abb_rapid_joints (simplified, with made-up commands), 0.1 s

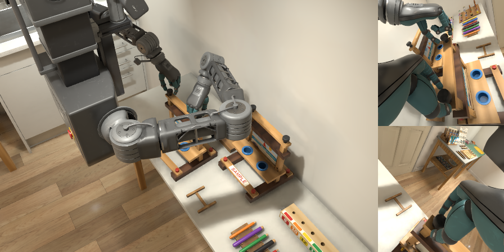R joints 91 24 -98 96 120 -105 -126, 389 -79 312, -1 0 -100, -94 -34 1, 20, tips 15 22 124, 15 71 125, 7 43 74, -10 40 66. L joints 98 68 -107 138 79 -45 9, 369 121 314, 0 0 -100, -44 90 0, 20, tips 15 -22 124, 15 -71 126, 7 -44 74, -10 -40 66. Torso joints 558. Base. Camera -153 -947 1366, 33 59 -73, 85 -52 -3
T_ROB_R: MoveAbsJ [91.2,23.7,-98.3,96.3,120.2,-105.1,-125.6], v10, fine, tool0;
T_ROB_R: g_MoveTo 19.7;
T_ROB_R: Set_thumb [15.2,22.5,124.3];
T_ROB_R: Set_index [15.0,71.2,125.4];
T_ROB_R: Set_middle [6.7,43.2,74.2];
T_ROB_R: Set_ring [-10.1,40.3,65.8];
T_ROB_L: MoveAbsJ [97.8,67.7,-106.5,138.0,79.5,-45.0,9.1], v10, fine, tool0;
T_ROB_L: g_MoveTo 20.3;
T_ROB_L: Set_thumb [15.3,-22.2,124.2];
T_ROB_L: Set_index [14.9,-71.2,125.7];
T_ROB_L: Set_middle [6.6,-43.9,73.5];
T_ROB_L: Set_ring [-9.8,-40.3,66.0];
Set_torso [558.2];
Set_base [0.0,0.0,0.0];

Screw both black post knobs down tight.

T_ROB_R: MoveAbsJ [91.3,23.7,-98.2,96.2,120.2,-105.1,-125.5], v10, fine, tool0;
T_ROB_R: g_MoveTo 14.5;
T_ROB_R: Set_thumb [15.2,27.5,124.3];
T_ROB_R: Set_index [15.0,66.2,125.4];
T_ROB_R: Set_middle [6.6,43.1,74.3];
T_ROB_R: Set_ring [-10.1,40.3,65.9];
T_ROB_L: MoveAbsJ [97.8,67.6,-106.5,137.9,79.5,-45.0,9.0], v10, fine, tool0;
T_ROB_L: g_MoveTo 14.9;
T_ROB_L: Set_thumb [15.3,-27.2,124.2];
T_ROB_L: Set_index [14.9,-65.2,125.7];
T_ROB_L: Set_middle [6.6,-43.9,73.4];
T_ROB_L: Set_ring [-9.8,-40.3,66.1];
Set_base [-0.2,0.0,0.0];
